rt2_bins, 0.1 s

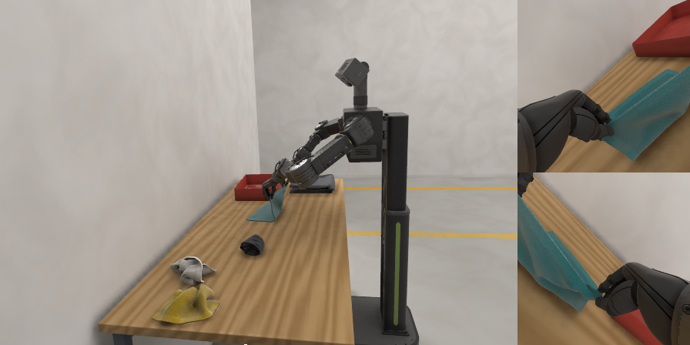R 451 -197 128, 7 0 -100, 100 4 7, 0, tips 13 37 103, 19 48 106, 3 45 104, -10 42 102, -24 43 92. L 493 45 134, 3 -15 -99, -97 22 -6, 0, tips 13 -33 106, 19 -45 106, 4 -43 107, -10 -39 102, -23 -40 92. Base. Camera 162 1840 676, 20 -95 -22, -98 -20 -6

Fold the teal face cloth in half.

0 132 128 127 128 133 127 253 128 128 128 128 128 128 128 128 128 128 128 128 128 128 128 133 128 127 129 133 127 255 128 128 128 128 128 128 128 128 128 128 128 128 128 128 128 128 128 128
